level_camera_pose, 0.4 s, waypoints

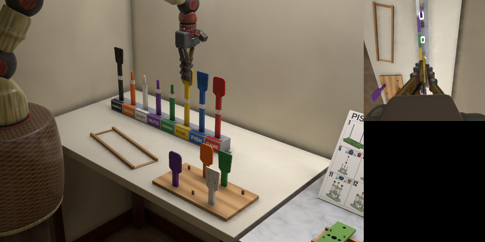R 21 627 1797, 0 100 -1, 68 1 73, 3. Base. Camera 889, 0 42 91, 100 0 0
R505657699500600499568501573003 B500500500

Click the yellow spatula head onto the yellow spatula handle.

R505657699499600500568501573024
